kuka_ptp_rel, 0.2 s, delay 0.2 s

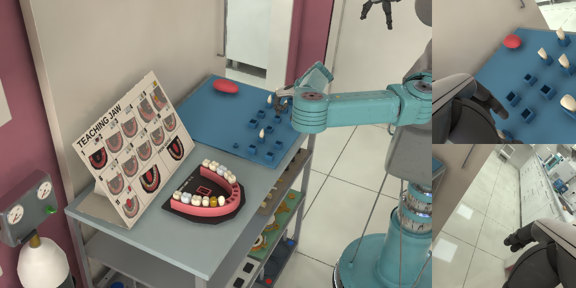R joints 67 74 -28 137 73 -104 61, 400 -330 271, 0 0 -100, 98 -20 0, 96, tips 15 -12 123, 21 106 124, 4 106 125. L joints 103 53 -106 128 48 -72 83, 472 195 115, 0 0 -100, -100 1 0, 22, tips 15 -21 125, 15 -73 126, 6 -44 74. Torso joints 305. Base. Camera -174 1494 1133, 45 -63 -63, -81 -59 1

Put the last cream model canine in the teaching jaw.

R: PTP_REL {A1 0.04, A2 -0.13, A3 -0.09, A4 0.12, A5 -0.08, A6 -0.13, A7 0.15}
L: PTP_REL {A1 -2.45, A2 -5.84, A3 -0.38, A4 -2.82, A5 -2.00, A6 -2.23, A7 5.37}
